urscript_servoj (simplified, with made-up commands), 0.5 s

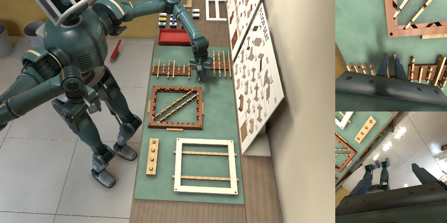R joints 127 66 -96 113 -65 109 -129, 360 -298 1188, 0 0 -100, 0 -100 0, 110. L joints 78 62 -88 95 -101 79 -45, 483 355 915, 7 4 -100, -98 -20 -7, 18. Torso joints 431. Base. Camera 972 -673 2057, -35 51 -79, 84 55 -2
right: servoj([2.2100, 1.1491, -1.6788, 1.9724, -1.1313, 1.8987, -2.2570])
right: rq_move(0)
left: servoj([1.3530, 1.0802, -1.5444, 1.6511, -1.7558, 1.3768, -0.7784])
left: rq_move(213)
set_torso([0.431])
set_base([0.000, 0.000, 0.0000])

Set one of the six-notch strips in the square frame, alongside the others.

left: servoj([1.3146, 1.2148, -1.5035, 1.4647, -1.7263, 1.3134, -0.8530])
set_base([0.000, 0.000, 0.0004])
